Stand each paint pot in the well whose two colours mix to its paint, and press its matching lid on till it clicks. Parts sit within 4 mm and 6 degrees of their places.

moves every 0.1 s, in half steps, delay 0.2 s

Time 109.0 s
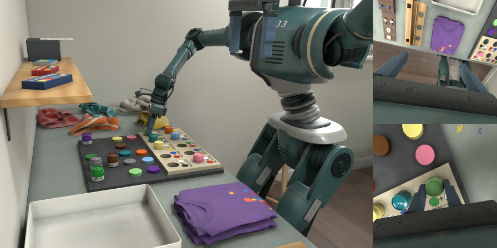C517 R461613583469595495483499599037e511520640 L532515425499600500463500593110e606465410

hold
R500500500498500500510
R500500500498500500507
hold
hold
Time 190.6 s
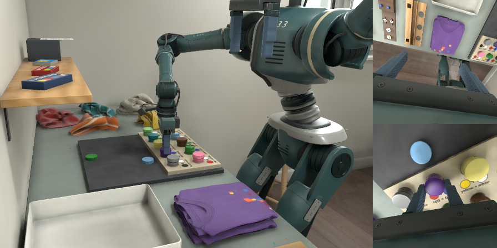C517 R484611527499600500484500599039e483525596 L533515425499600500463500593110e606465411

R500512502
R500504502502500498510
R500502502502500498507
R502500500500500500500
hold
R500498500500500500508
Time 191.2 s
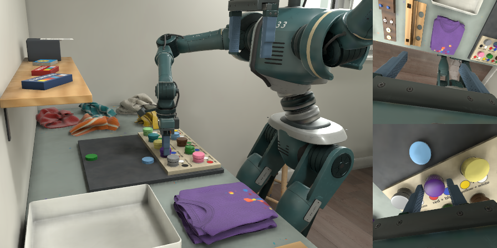C517 R484612527500600501483500599046e483525596 L532515425499600500463500593110e606465411

R496484498
R488470495
R463466485
R436474477
R432500475
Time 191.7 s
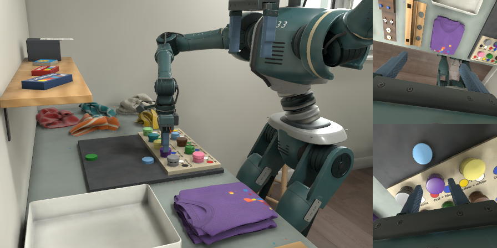C517 R481606526500600500484500599054e482523596 L532515425499600500463500593110e606465411

R444526478
R469534486
R486528495
hold
hold
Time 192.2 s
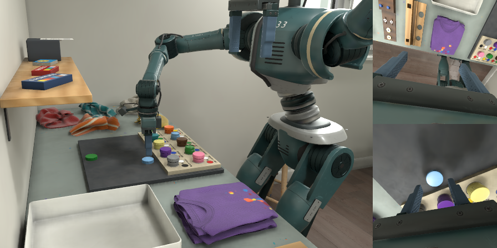C517 R469611521500600500484500599054e481525589 L532515425499600500463500593110e606465411

R500500500
hold
R500504500
R500518500
R500534500
R500534500
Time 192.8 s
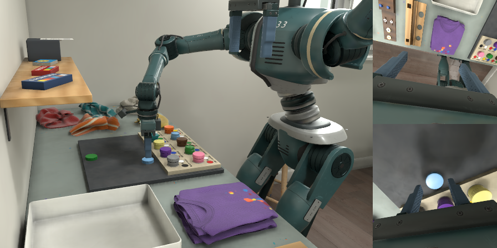C517 R469613521500600500484500599054e482527589 L532515425499600500463500593110e606465411

R502524500500500500475e499504490
R502512500e500500494
hold
hold
hold
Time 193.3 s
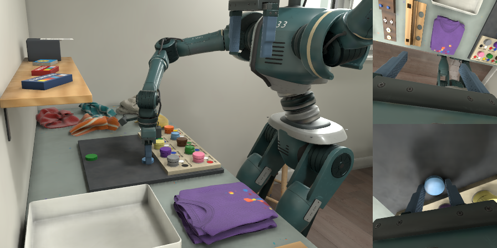C517 R469618521500600500484500599040e482528587 L532515425499600500463500593110e606465411

hold
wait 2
R502482502
R502458504
R505430516
R512412531
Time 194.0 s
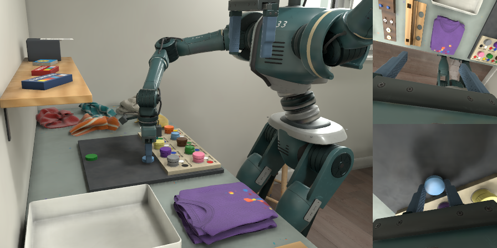C517 R469614521500600500484500599039e482526589 L532515425499600500463500593110e606465411

R522414553
R531428572
R538454587
R541474597
R544496603
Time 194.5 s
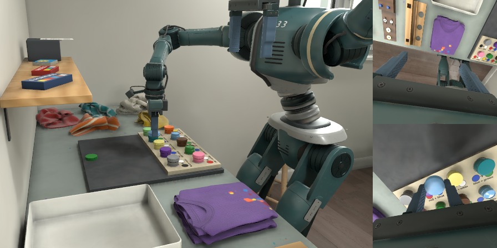C517 R476595537499600500483500599039e486516608 L532515425499600500463500593110e606465410

R543510601
R545526599
R543536595
R536542582
R527542564
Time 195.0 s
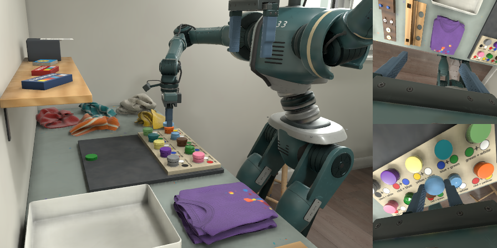C517 R486597561500600500484500599039e498516628 L532515425499600500463500593110e606465410

R517536539500500500500
R507526520
R503514508
R500504502
hold
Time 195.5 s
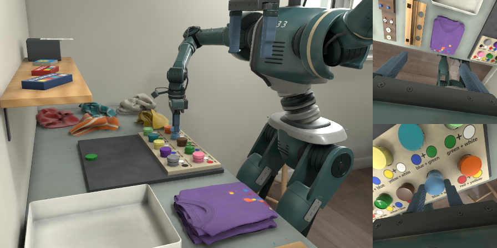C517 R491606573500600500483500599039e509518639 L532515425499600500463500593110e606465411

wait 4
R498500498
hold
hold
hold
R500504500
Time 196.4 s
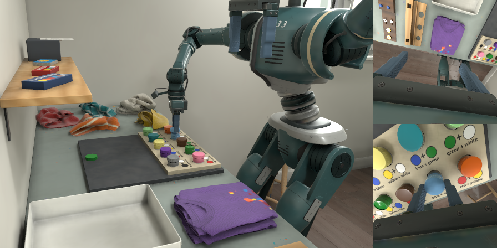C517 R491606573500600500483500599039e509518638 L532515425499600500463500593110e606465411

R500508500
R500514500
R500516500e491500493
R500518500e489496493
R500522500e492500495
R502528500
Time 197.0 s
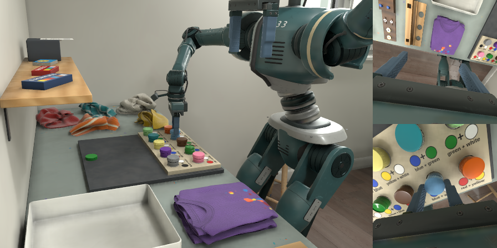C517 R491609573500600500484499599039e508518638 L532515425499600500463500593110e606465411

R502526502
hold
R500522500
hold
hold
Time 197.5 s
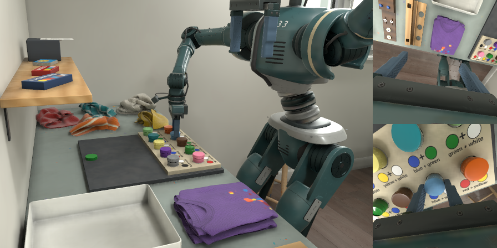C517 R491611573499600500483499599040e506519636 L533515425499600500463500593110e606465410

R500510500
R500504500498500498510
R500502500500500498507
hold
hold
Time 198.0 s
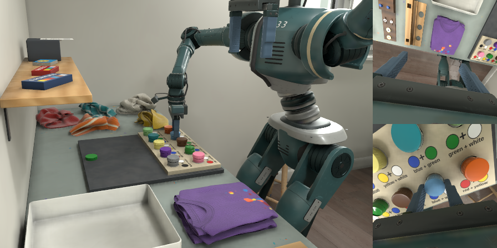C517 R490612573500600500484500599046e507519636 L532515425499600500463500593110e606465411

R500496500498500500508
R498482500
R492464495
R470446480500500504500
R447436466
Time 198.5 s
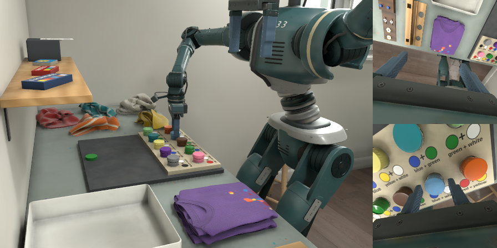C517 R490608573500600500483500599054e508518637 L532515425499600500463500593110e606465411

R428448451500500506500
R416468444498498506500
R409486440499500508500
R407496441499500508500e445494432
R409506440499500508500
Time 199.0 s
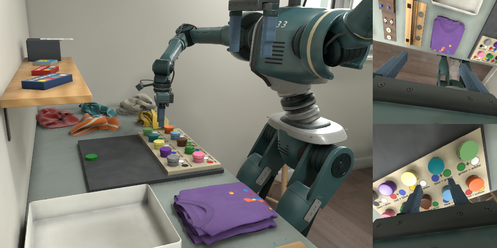C517 R471597560495600499483500599054e498515628 L532515425499600500463500593110e606465411

R407510441499500508500
R409516440499500508500
R409518440499500508500
R410524442499500508500
R410526442499500508500
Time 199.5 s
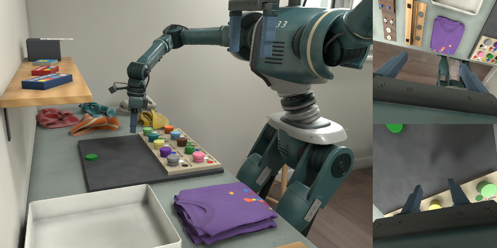C517 R449599545489599498483500599054e488516612 L532515425499600499463500593110e606465411

R412528442499500508500
R414530442499500510500
R424532449499500508500
R437530460498498506500
R456524475
